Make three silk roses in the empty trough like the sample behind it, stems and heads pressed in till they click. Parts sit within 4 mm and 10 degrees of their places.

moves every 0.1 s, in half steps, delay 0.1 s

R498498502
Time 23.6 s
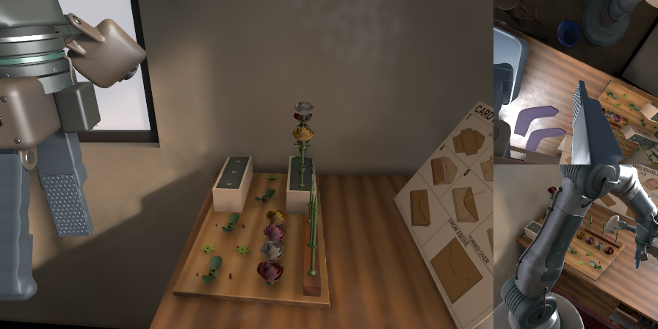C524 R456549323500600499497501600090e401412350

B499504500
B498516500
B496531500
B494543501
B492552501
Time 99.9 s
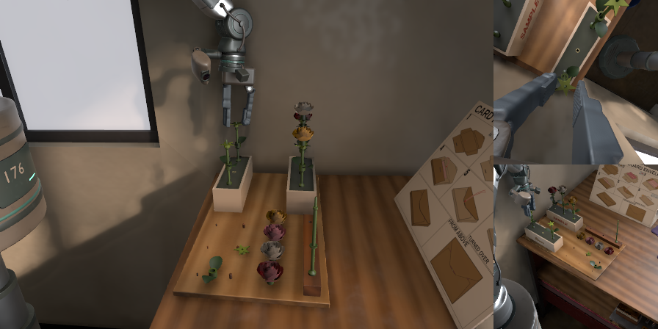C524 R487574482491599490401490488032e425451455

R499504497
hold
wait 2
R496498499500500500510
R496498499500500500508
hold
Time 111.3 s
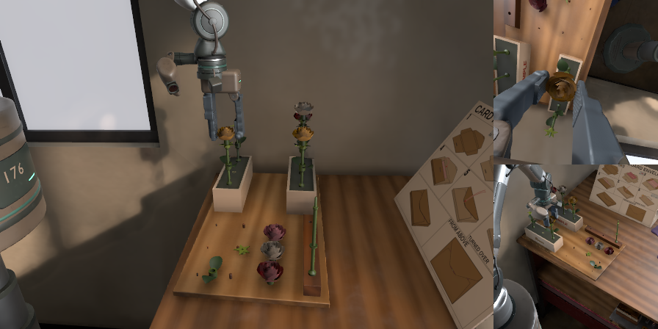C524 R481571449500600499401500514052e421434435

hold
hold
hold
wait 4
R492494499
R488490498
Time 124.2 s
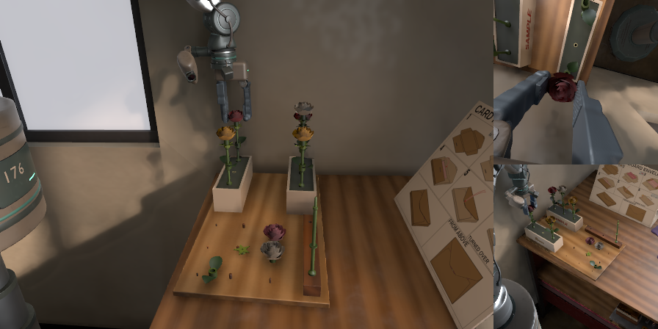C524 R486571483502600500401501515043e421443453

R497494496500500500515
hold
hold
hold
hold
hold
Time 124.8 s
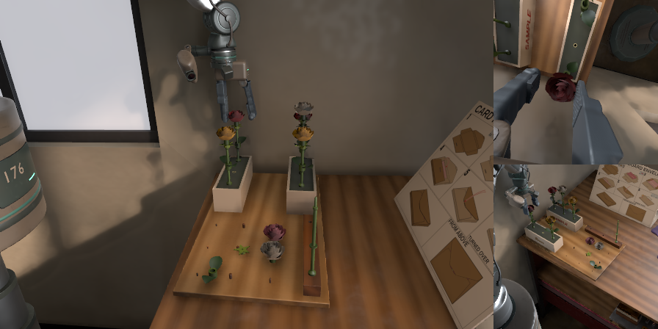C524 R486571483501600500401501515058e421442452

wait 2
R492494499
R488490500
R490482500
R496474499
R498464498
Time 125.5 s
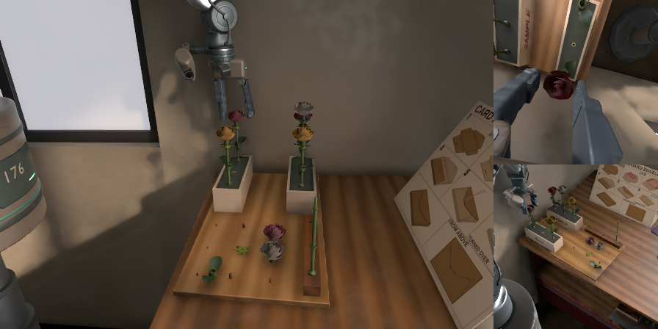C524 R485569484501600500401501515058e420441452

R499454492500500500470
R509446464
R521444432
R532454408
R534470397
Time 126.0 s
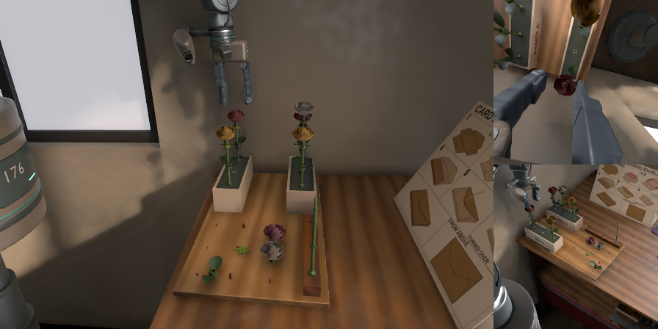C524 R487557476502600500401502515037e417434447

R534482395
R536486395
R536490395
R534494394
R534496394
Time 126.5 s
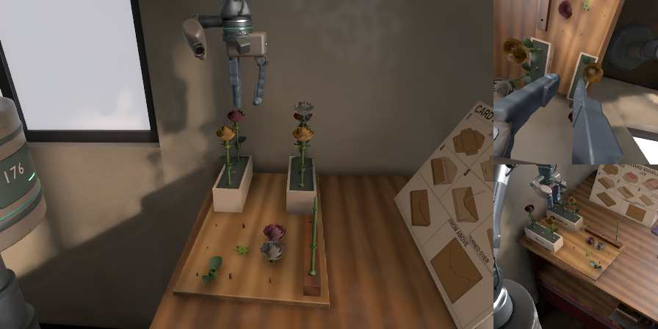C524 R497552449501600501401501515028e420432432

R536496393
R536500393
R535502394
R535504396
R537504395
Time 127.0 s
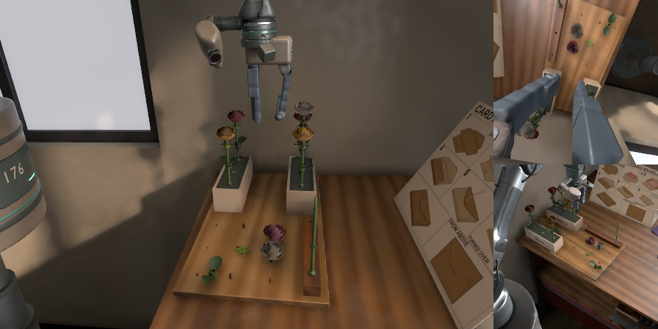C524 R507553420501600500401501515028e426437417

R535510396
R535512398
R535516398
R534522402
R529532411
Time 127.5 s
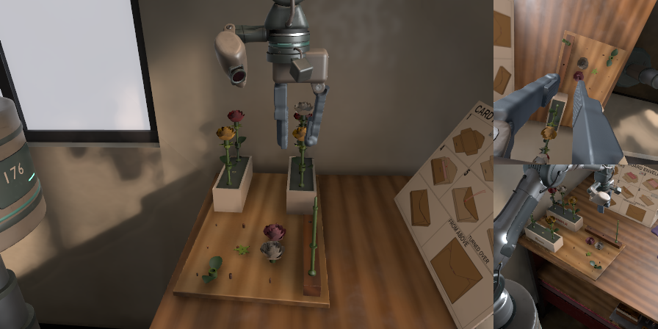C524 R517556391501600500401500515028e433448403

R524540428
R514540458
R504534485
R498518502
hold
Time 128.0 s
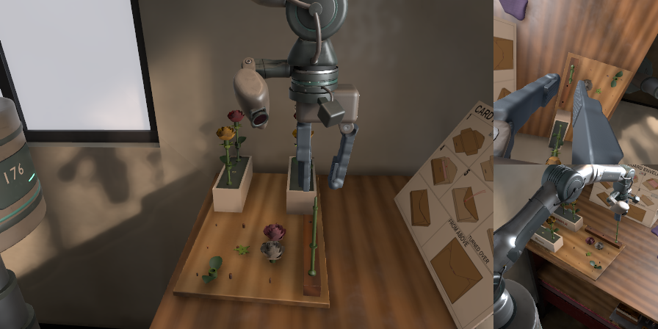C524 R523566375501600500401500515028e438463394

R498496502498500500500
hold
hold
hold
hold
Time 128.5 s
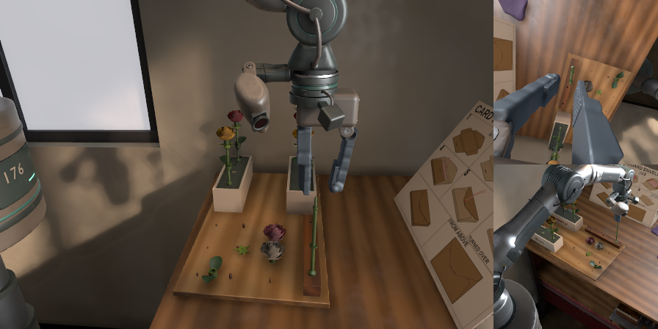C524 R523567375500600499401501515028e438463395

R495498505
R495498509
hold
hold
hold
R496512501
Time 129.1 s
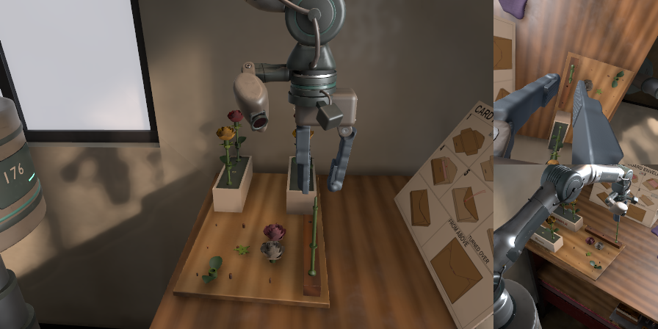C524 R523567376501600499401501515028e438463395

R498532500
R498556500
R498568500
R496576503
R498570502
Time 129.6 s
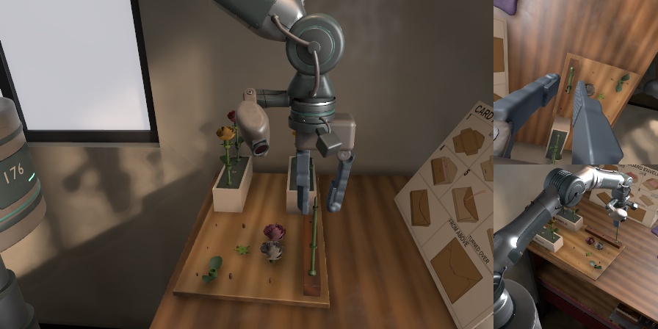C524 R523578375500600499401500515028e440470394

R500554502
R504534501
R506520501
R504514501
R502506502
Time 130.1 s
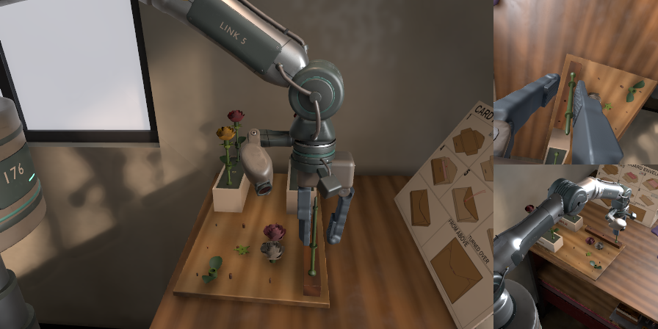C524 R525592375500600499401500515028e443481394

hold
hold
R498496502500500500472
hold
hold
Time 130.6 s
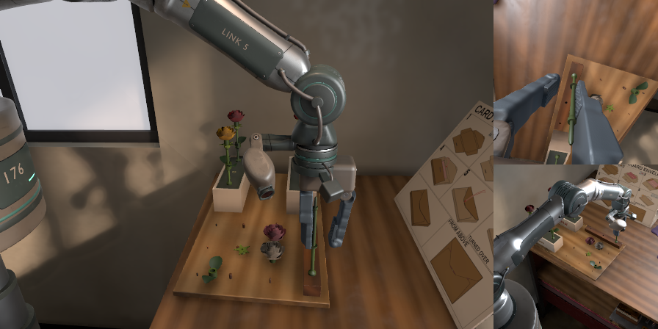C524 R525593375500600499401500515027e443483394

hold
hold
hold
hold
hold
R496486501
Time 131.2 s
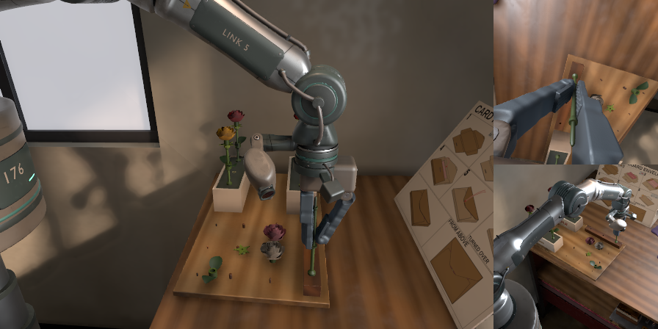C524 R525593375500600499401500515004e443483394

R496474501
R496460503
R497448505
R495424507
R492404513
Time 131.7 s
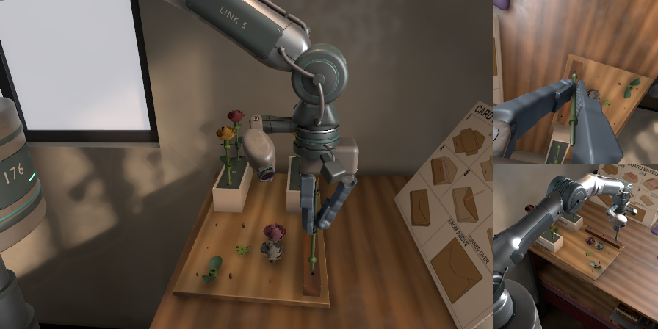C524 R525584375500600499401500515004e442477394

R486394526
R480398538
R477404548
R475410559
R470416567
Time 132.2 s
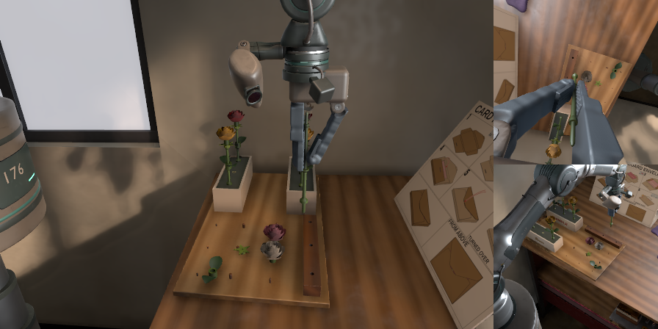C524 R521558384501600499401501515004e436456399

R467422574
R464430579
R463438585
R461446589
R460454591
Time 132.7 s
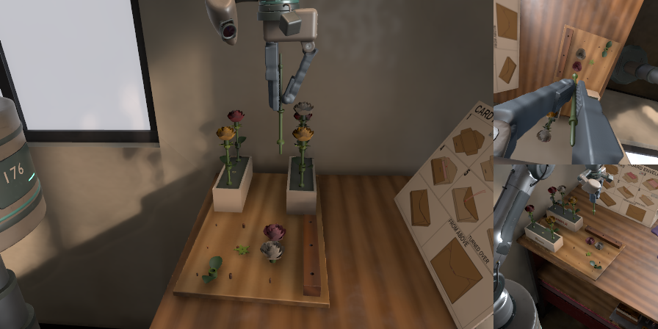C524 R513539405501600499401501515004e426437410

R458464594
R456472596
R457484598
R457494600
R458508598
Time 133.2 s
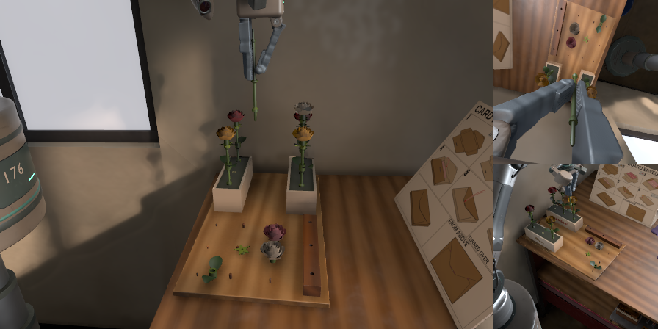C524 R502533431501600499401501515004e417427422

R458522596
R461540589
R464554582
R468570570
R472582557
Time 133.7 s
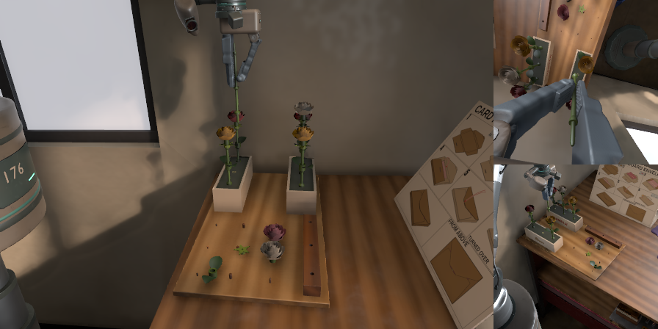C524 R492543456501600499401501515004e414426434

R480590541
R484596529
R490592518
R493582509
R496562503
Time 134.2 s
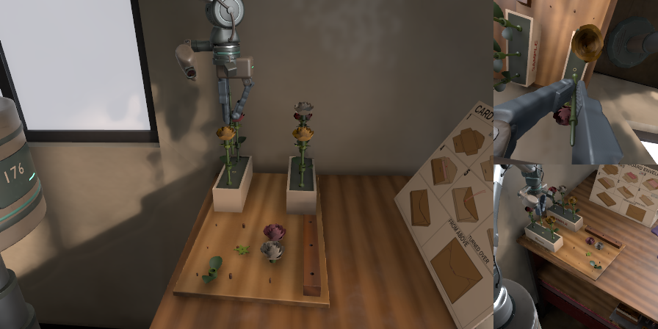C524 R488568466500600499401500515004e422438442

R498540498
R498518498
hold
hold
hold
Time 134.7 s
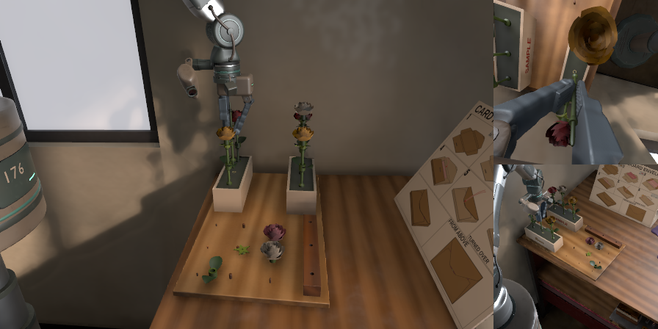C524 R488577466501600500401501515004e425443444

hold
hold
R499498496
R499498492
hold
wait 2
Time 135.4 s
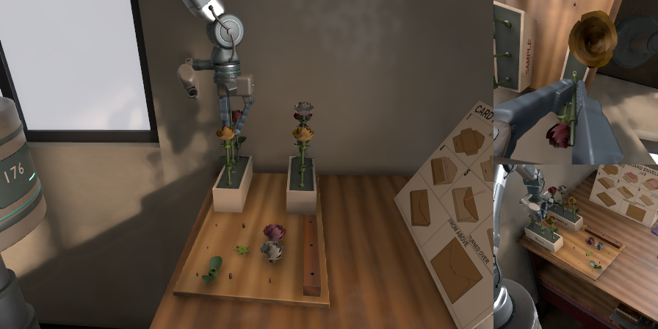C524 R488577465501600500401501515004e426443444

R500502498
R500508498
R498510498
R498508498502500498500
R498508498
R497508496
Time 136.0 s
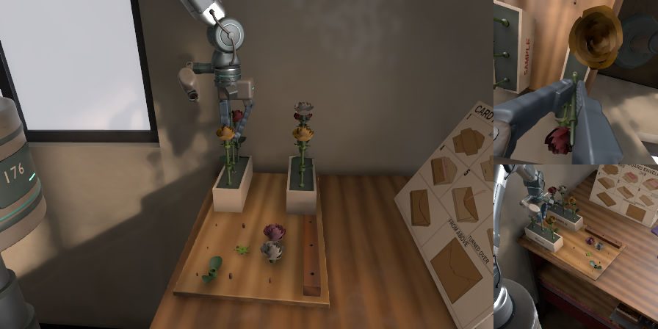C524 R488579465501600500401501515004e426445444

hold
hold
hold
R498508498
R498518498
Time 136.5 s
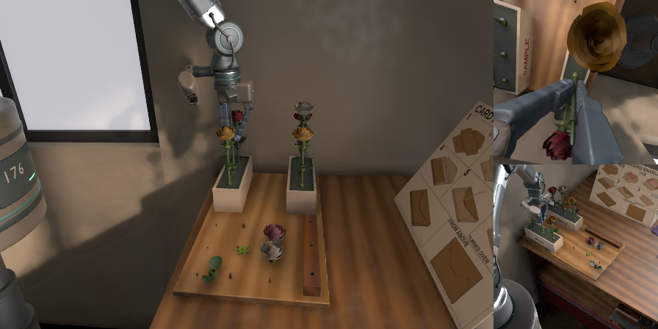C524 R488580465501600500401501515004e427446444

R500522498
R500518498
R498516498
R498520498
hold
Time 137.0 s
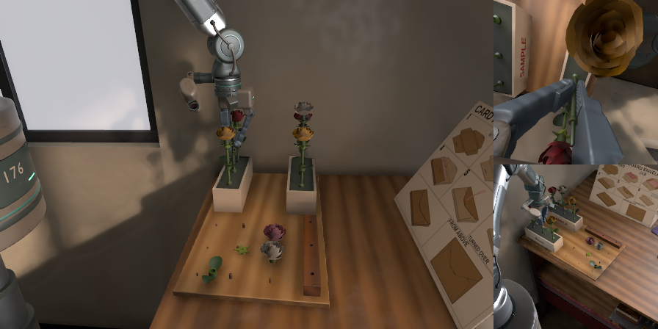C524 R489584465501600500401501515004e429449445

hold
hold
R497510496
R497502496
R497498496
R497494496
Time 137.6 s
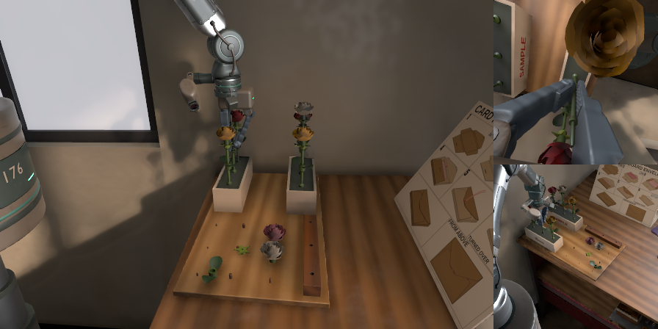C524 R489585465501600500401501515003e429449445

hold
hold
R497494496500500500520
hold
hold
hold
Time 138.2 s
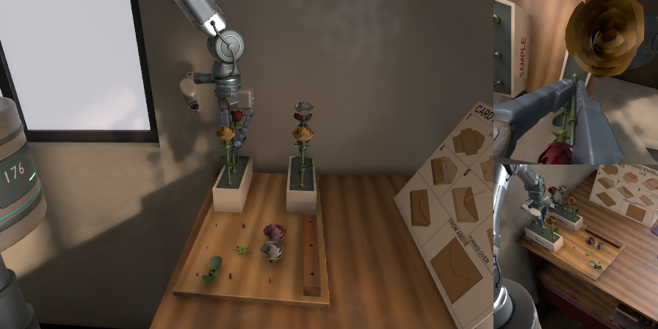C524 R488585465501600500401501515005e428448445

hold
R500496498
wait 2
R492492499
R486488500
R486478500
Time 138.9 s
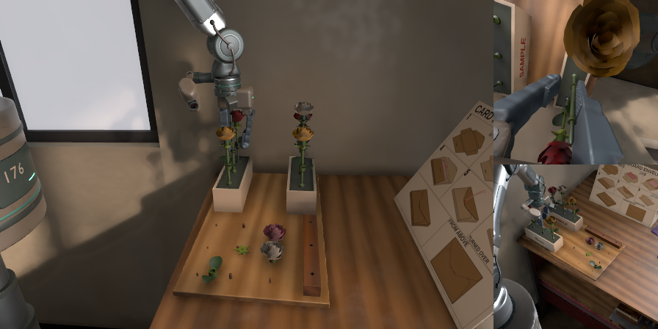C524 R488584465501600500401501515026e428448445

R492464499
R496444499
R498426498
R498408498
R499400492500504500531
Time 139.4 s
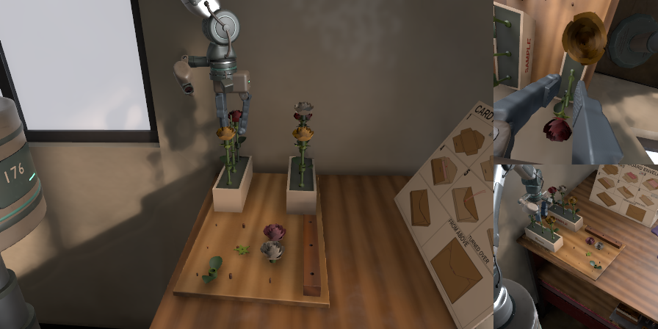C524 R486572465501600500401501515026e423439443

R497410468500528500500
R498430440500556502500
R498464420500572502500
R499492413500578500500
R495512413500580500500
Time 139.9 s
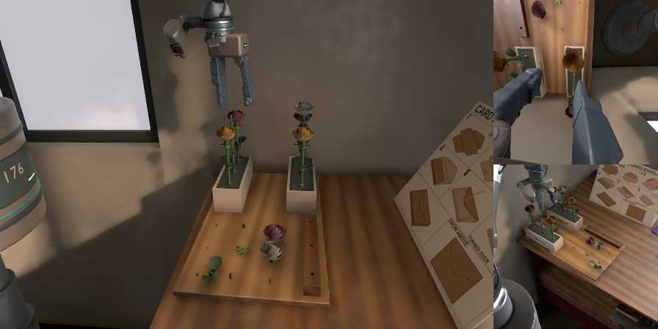C524 R486553455501600500412501548057e415427435

R496516420500582500500
R497520425500584500500
R497522427500584500500
R498524430500584500500
R497526434500584500500
